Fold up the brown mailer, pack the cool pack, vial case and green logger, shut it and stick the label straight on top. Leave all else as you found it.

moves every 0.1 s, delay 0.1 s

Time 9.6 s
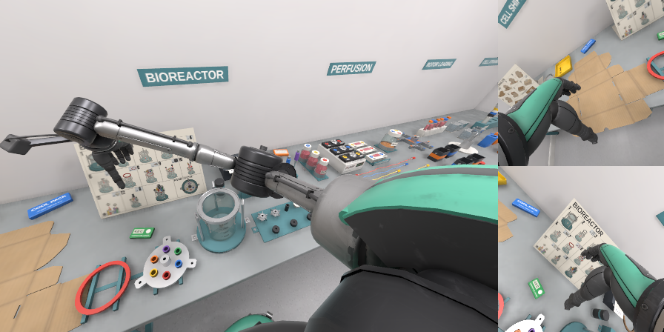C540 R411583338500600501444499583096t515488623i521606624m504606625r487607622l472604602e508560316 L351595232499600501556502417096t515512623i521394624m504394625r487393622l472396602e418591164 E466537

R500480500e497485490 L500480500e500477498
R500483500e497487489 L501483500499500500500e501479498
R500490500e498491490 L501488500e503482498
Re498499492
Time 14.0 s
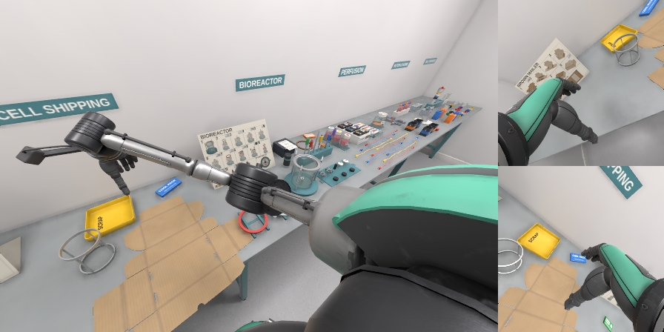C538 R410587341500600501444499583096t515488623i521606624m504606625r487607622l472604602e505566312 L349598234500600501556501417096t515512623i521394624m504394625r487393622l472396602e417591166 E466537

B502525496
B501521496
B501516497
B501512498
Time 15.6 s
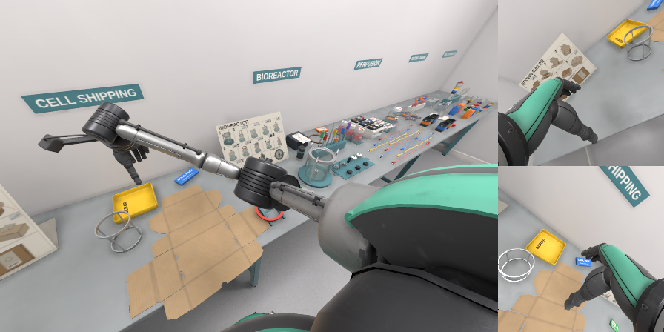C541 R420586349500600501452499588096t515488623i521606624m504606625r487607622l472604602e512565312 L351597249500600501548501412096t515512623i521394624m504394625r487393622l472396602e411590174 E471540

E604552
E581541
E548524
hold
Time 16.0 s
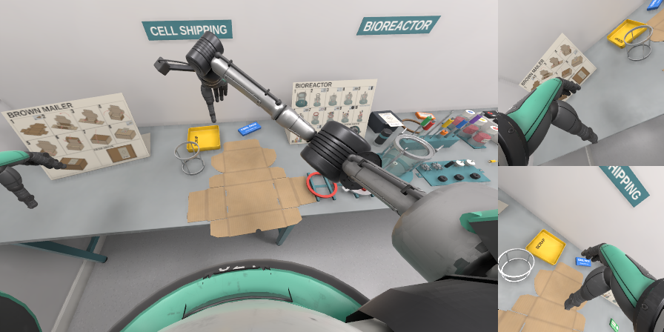C554 R479581375500600501493499600096t515488623i521606624m504606625r487607622l472604602e547560302 L373592312500600501507501400096t515512623i521394624m504394625r487393622l472396602e398586219 E496552

hold
hold
hold
hold
hold
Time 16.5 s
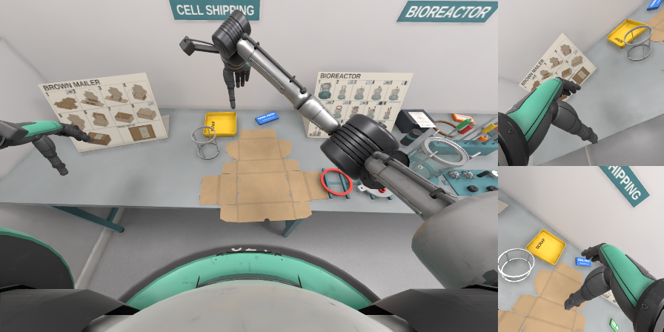C556 R490580377501600501500499600096t515488623i521606624m504606625r487607622l472604602e552560299 L380591322500600501500501400096t515512623i521394624m504394625r487393622l472396602e397585228 E500554

R517512494499499500500t500504501i500496501m500496500r500496500l500497502 L519509505499500500500t500496501i500504501m500504500r500505500l500503502
R534524488498498500500t500510501i500490501m500490500r500490500l500493504 L537519510t500490501i500510501m500510500r500510500l500507504
R542530487498498499500t500511501i500488501m500488500r500488500l500491504 L546523512498501501500t500489501i500512501m500512500r500512500l500509504
R542529487498498499500t500513500i500488500m500488500r500488500l501491504 L546523513498501501500t500487500i500512500m500512500r500512500l501509504
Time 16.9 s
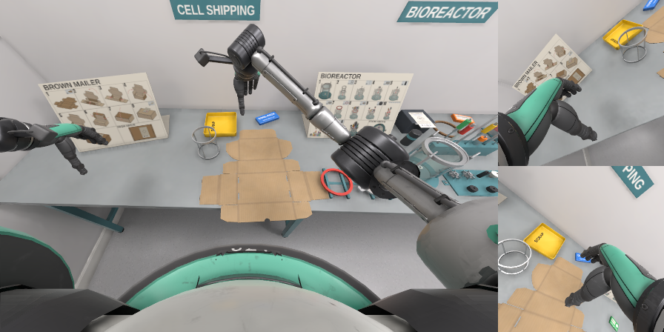C556 R499587373501600499499501600089t515495624i521598626m504600625r488600622l472600605e559565297 L390597325500600499500499400089t515505624i521402626m504400625r488400622l472400605e399587228 E500554

R541529486498498500500t500512500i500489500m500488500r500488500l501492503 L545523513498501501500t500488500i500511500m500512500r500512500l501508503
R539529486498498500500t500512500i500489500m500488500r500488500l500491502 L544523512t500488500i500511500m500512500r500512500l500509502
R539529486498498499500t500507500i500490500m500489500r500489500l500491502 L543523511499501500500t500493500i500510500m500511500r500511500l500509502
R540528486498498499500t500505500i500495500m500495500r500495500l500493501e535509479 L544523512498501500500t500495500i500504500m500505500r500505500l500507501
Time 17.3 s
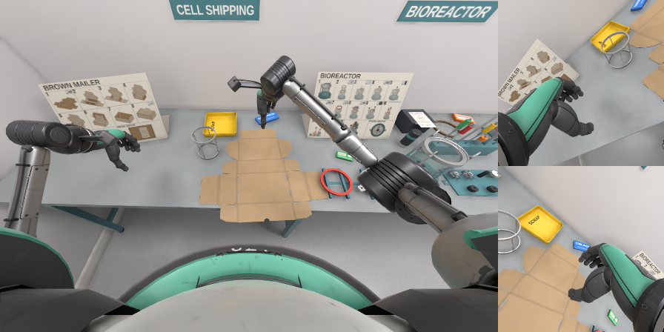C556 R516600367502600497496503600060t515509624i521584626m504585625r488585622l473588609e575574289 L409607330498600496498496400060t515491624i521416626m504415625r488415622l472412609e403590230 E500554

R540528487497498499500t500504500i500497500m500496500r500497500l500495500 L545523512t500496500i500503500m500504500r500503500l500505500
R540529487497498499500t500507500i500497500l500497500 L544523512499500501500t500493500i500503500l500503500
R540529487498498500500t500501500i500499500l500499500 L544523512498501501500t500499500i500501500l500501500
R540529486498498500500t500504500i500497500m500498500 L544523512498501500500t500495500i500503500m500502500
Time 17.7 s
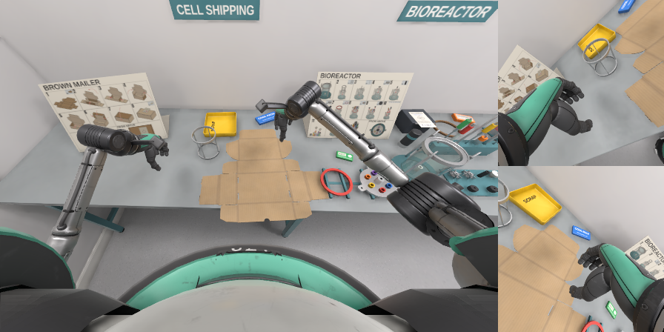C556 R534612361503600494493506600049t515515624i521579626m504580625r488580622l472582609e589578279 L428618335497600493498493400049t515485624i521421626m504421625r488420622l472418609e409594235 E500554

R540529486498498499500t500499500i500501500m500500499 L544523512499501500500t500501500i500499500m499500500
R539529486498498499500m500501500 L544523512499501500500m500499500
R540529487498498499500m500501500 L544523512498501500500i500499500m500499500
R540529487498498499500 L544523512
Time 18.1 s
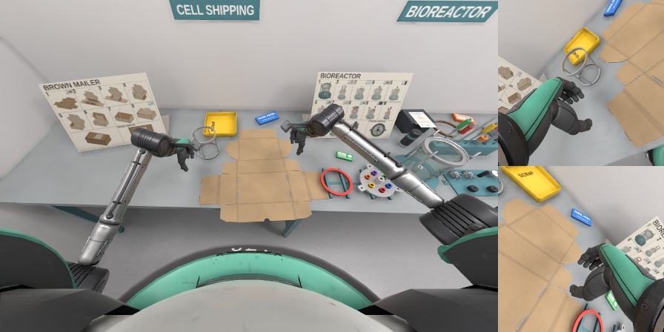C556 R551625356504600491489509599049t515515624i521579626m504579625r488580622l472582609e601578268 L447628341497599490496490401049t515485624i521421626m504421625r488420622l472418609e418598243 E500554

R539529487498499500500 L543523511499500501500
R535531488498499500500 L539526510499500501500
R522539492 L524535506499501500500
R508544497e494508497 L508543502
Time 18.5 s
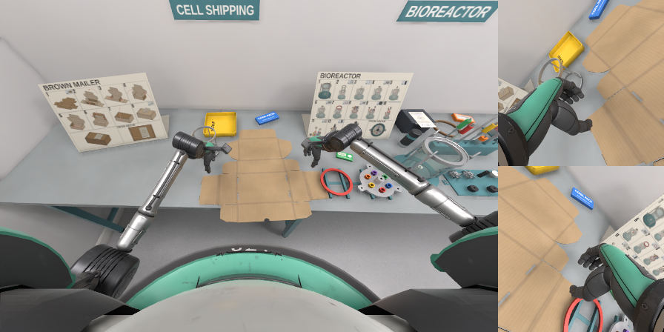C556 R567641350505599488487512598050t515515624i521579626m504580625r488580622l472582609e608577258 L465641346496599488496487401050t515485624i521421626m504420625r488420622l472418609e430600251 E500554

R499535499 L500536500
R498520500 L498522499
R499515500 L499515499
R501513500 L500513499
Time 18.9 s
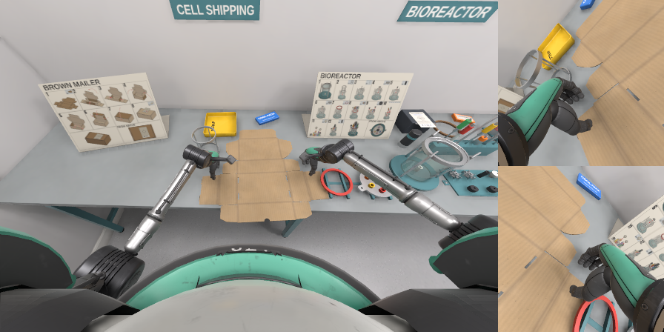C556 R567652350505599488487512598050t515515624i521579626m504580625r488580622l472582609e606580258 L465652345496599487495487401050t515485624i521421626m504420625r488420622l472418609e432601249 E500554

R500508499 L500508499
hold
hold
hold
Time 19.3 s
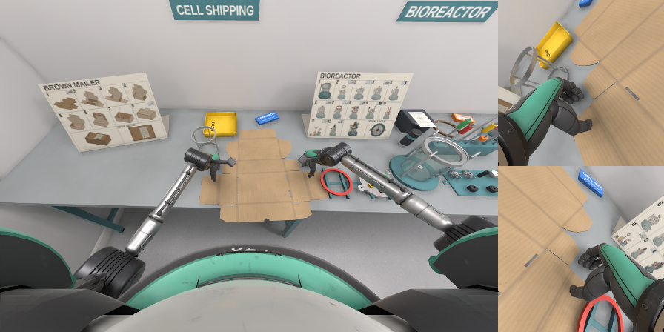C556 R567655350505599488487512598050t515515624i521579626m504580625r488580622l472582609e605581258 L465655346496599488496488401049t515485624i521421625m504420625r488420622l472418609e432601249 E500554

R489500500 L510503499
R480499500500499500500 L520502499e509500505
R483493500500498501500 L517496499499500499500i501498500e504500505
R491485500500498503500 L510487500499501497500
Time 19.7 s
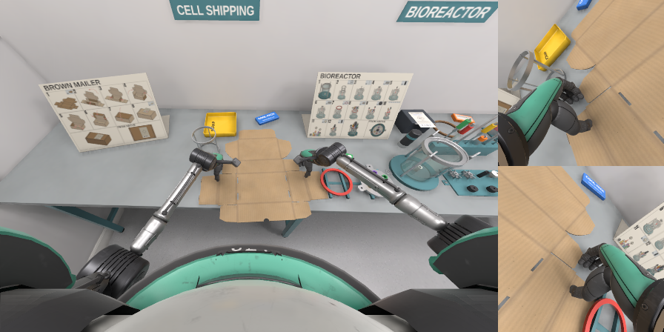C556 R563654350506599488487512598050t515515624i519579625m504580625r488580622l472582609e603582259 L469655346496599488496488401049t515485624i519422625m504420625r488420622l472418609e434601250 E500554

R489477500499496506500i502501500 L511477501500504494500i502497500
R484471499498495508500i504501500 L515471501500506492500i503497500
R476472499498494509500i505502500 L523471501499506491500i504496501e498497509
R470478498498493510500 L530476502498507490500i505495501e501496512
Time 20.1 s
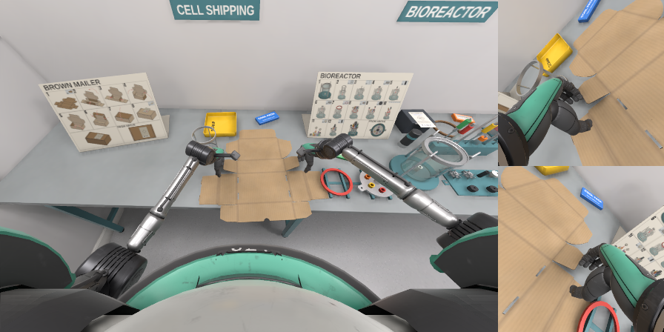C556 R559643350499599488482512598049t515515624i518577625m504580625r488580622l472582609e606579259 L473645346503599488492489401048t515485624i517423624m504420625r488420622l472418609e433601251 E500554

R466490498497493509500i504503501 L535488502498507491500i505495501e507498511
R466501499496494508500i503502501 L536501502497506491500i505495501e506497512
R470514499496495508500i502502501 L531511503498505492500i504498500e502496513
R475524498497495507500 L525519503498505493500e502497509
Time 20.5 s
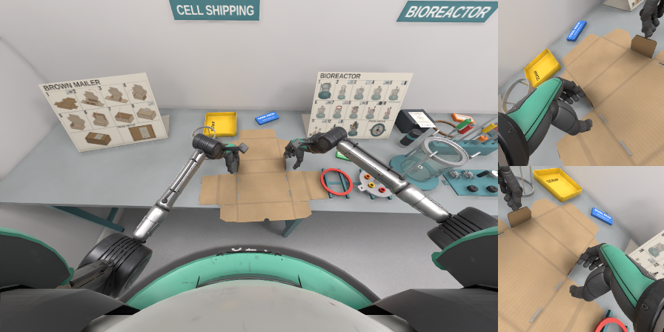C556 R545639350487598485472511595049t515515624i523578625m504580625r488580622l472582609e603580262 L488641347515598485482488402051t515485624i523419626m504420625r488420622l472418609e434600256 E500554

R482532498497495506500 L519527502498505493500i501500500e500497509
R486528500498496505500i500501500 L514528501499504494500i501501500e498497508
R493518500499498503500 L506517501500502497500i499501500
R498503499i499501500 L501503500i498501500
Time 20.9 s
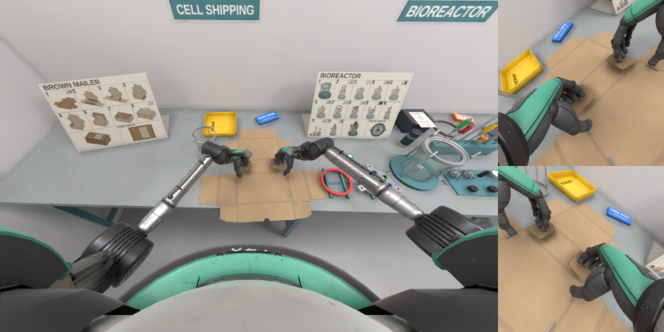C556 R537651349480596480465512593050t515515624i523580626m504580625r488580622l472582609e596584264 L495652347522596482475487404051t515485624i525419626m504421625r488420622l472418609e435598260 E500554

R506481500501499498500 L494482499501501502500i497502500
R513464500502499495500i498500500 L487464499501501505500
R520458501503499492500 L480457499502501508500i498501500
R522462501503499492500i499499500 L477461499502501508500
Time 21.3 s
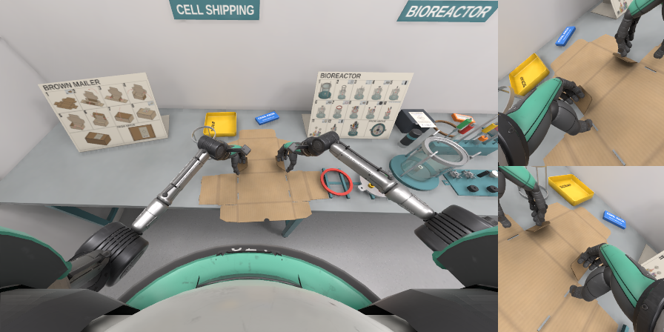C556 R541641349485597482465512593050t515515624i522581626m504580625r488580622l472582609e599582263 L492642347517597483474488404050t515485624i522421626m504421625r488420622l472418609e432597260 E500554

R515476501501499495500 L484477499501501505500
R505492500 L494492500
L499499500500500501500
R500500500500500500500
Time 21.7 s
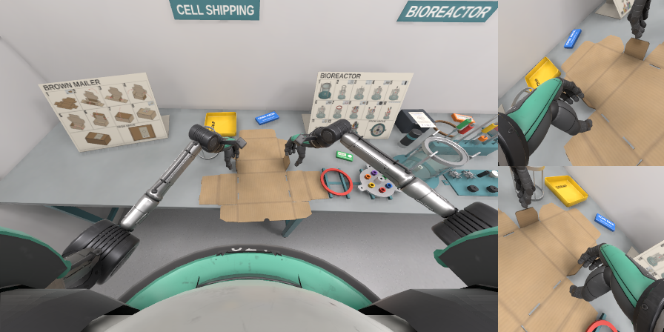C556 R546633350491598484464512593050t515515624i521580626m504580625r488580622l472582609e604578263 L486634347511598485474488404050t515485624i521420626m504421625r488420622l472418609e427596261 E500554

hold
hold
Lt500502500i500497500m500503499r500501500
Lt500509501i498490501m500516491r500509498l501504500
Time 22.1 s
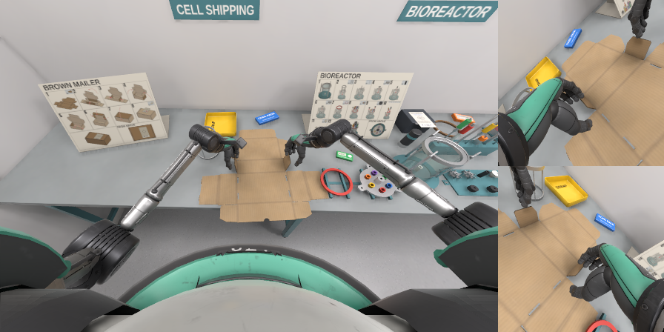C556 R546633350491598484464512593050t515515624i521580626m504580625r488580622l472582609e604578263 L486634347510598485474488404050t515485624i521420626m504421625r488420622l472418609e427596261 E500554

Lt500519501i496483501m501529475r501531482l503523495
Lt500522499i495479498m502531458r502537461l507541475
Lt500518497i496484497m502520463r502528450l506537458
Lr502511466l503518459
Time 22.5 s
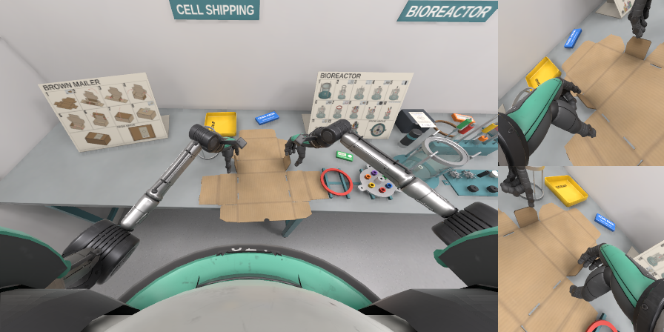C556 R546633350491598484464512593050t515515624i521580626m504580625r488580622l472582609e604578263 L486634347510598485474488404063t515505625i517400626m505454592r489455594l477452596e427596261 E500554

Lr501502486l500503474
Lm500500495r500500498
Lm500499496r500499496l500500496
Le491494505
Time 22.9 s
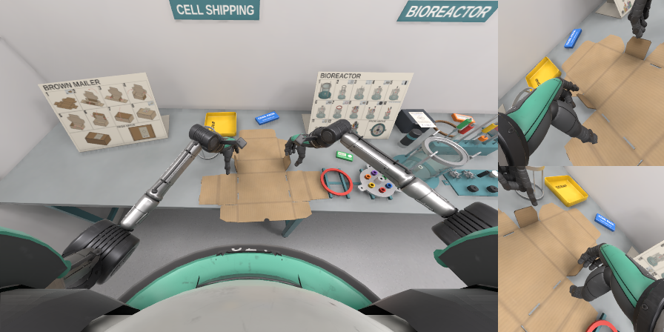C556 R546633350491598484464512593050t515515624i521580626m504580625r488580622l472582609e604578263 L486634347510598485474488404071t515512623i515394624m506457577r490460570l478461561e427596261 E500554

Le481487512
R500500500 L500499501r500500499e476482516
Le476480517
Le478479517
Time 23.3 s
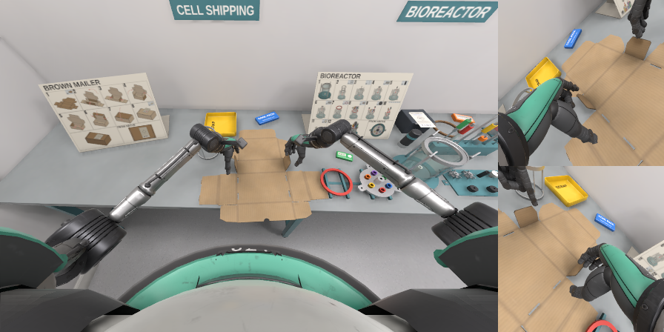C556 R546633350491598484464512593050t515515624i521580626m504580625r488580622l472582609e604578263 L486634347510598485474488404072t515512623i515394624m506456575r490459566l478461560e421591265 E500554

Le480478516
Rt500497500i500502500m500502500r500502500l500502500 L500499498t500492502i500502501e483479514
R496499497501496499500t500492500i500507500m500508500r500507500l500508500 L504500488503498501500t500486502i500507502e488490503
R491498494502491498500t500487500i500513500m500513500r500513500l500512498 L510501475506496503500t500484500i500511502e493503490
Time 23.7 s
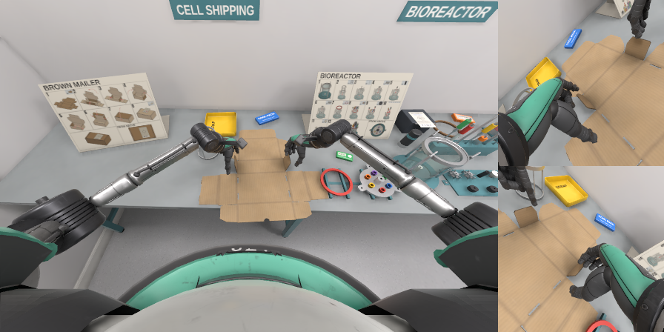C556 R546633349491598484464512592052t515513624i521581626m504581625r488581622l472583609e604578263 L486634346510598485475488404068t515509624i515395624m506456575r490460566l478461560e412582272 E500554

R489498492503489498500t500483500i500516500m500516500r500515500l500514496 L513501467507495503500t500487495i500512501e497510484
R489498492503489498500t500483499i500517499m500517500r500517500l500512495 L514499467508495503500t500489489i500512496e500511484
R488498492503489498500t500485498i500513498m500514500r500514500l500509496 L514500467508495504500t501489484i500510491
R488498493502489498500m500509500l500507496 L513501468508495504500t500494490i500511484
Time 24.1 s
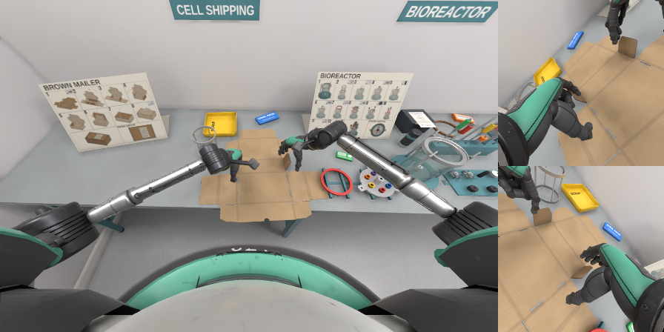C556 R542633347497599487450510586091t515494624i521601625m504600626r487600622l472599605e605578263 L492635333506600497482498402041t515490617i515412624m506456575r490460566l478461560e411585267 E500554

R489498493502489498500i500503499 L513502468507496503500t501495492i501509486
R488498492502489498500 L513504468507497503500t500495497i500503501m500500499r500500499l501500499
R488498491503489498500r500501500 L513507468506498502500t500500498i500498501l501500500
R489499492503489498500 L512509469504499500500t499499501i500502498
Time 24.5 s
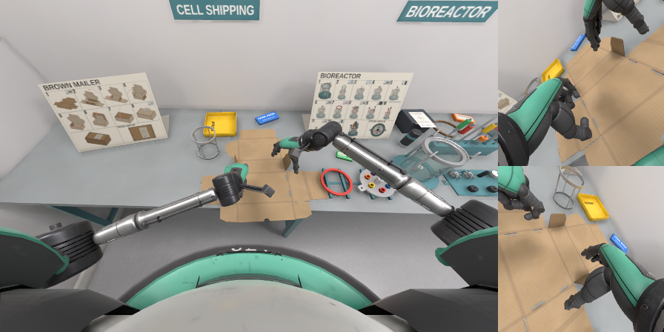C556 R537632343502599490436509577096t515488623i521606624m504606625r487606622l473602604e604577264 L497636320501600508488508401029t516483607i516421614m506456574r490460566l479461559e413590260 E500554

R488500494502489498500 L512510470504500499500t500492498i502512490m500500498r500500498l500499498e503507487
R486503495502488498500 L512511470504500500500t500500499i500501495m500501500r500500501l500499500e504506488
R485511499502488497500 L512511470504500500500t501497498i500501499r500500501l499500500
R483518502502489497500 L512511471504500499500t500504500i499495501m500500501l500500501
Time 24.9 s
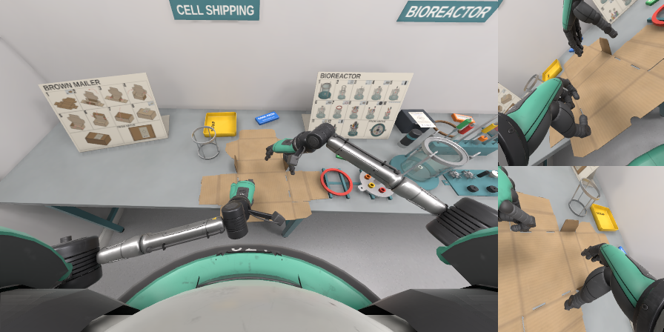C556 R531633341507600495424509565096t515488623i521606624m504606625r487607622l473602603e603578265 L502641307502599514488514402023t516480606i517426607m506457573r490460565l479460559e415594254 E500554

R481522503502490497500 L510516477507500499500
R481522504503489497500 L507521484510500499500
R481522505503489497500l499502499 L506524487511500499500
R482522504502490497500 L506523489511500499500t500501500
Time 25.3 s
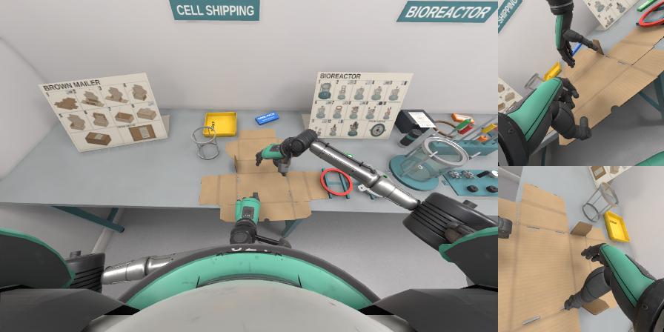C556 R524643343513599499415511552096t515488623i521606624m504606625r487607622l473602603e595581270 L506648298503597526489526404028t516482607i516423608m506456574r490460566l479460559e418597247 E500554

R489519502502493498500 L504519493509500499500
R496516501 L501515497507500499500
R500516499 L501512500506501499500
R500516499 L500512501505500499500e503501503
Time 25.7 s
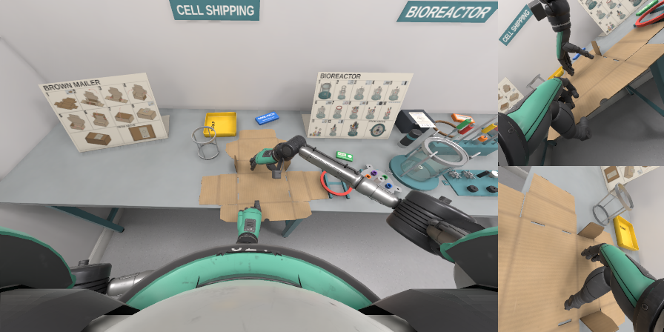C556 R520652344515599502411512545096t515488623i521606624m504606625r487607622l472604602e589584272 L508657296505592539489539409028t516483607i516423608m506456574r490460566l479460559e421599243 E500554

R500515500 L500512501505500499500e504501505
R500514500 L500511501505500499500e504501505
R502513499 L500507501503500500500e503501503
Rm499504500 L500502501501500500500e501500502
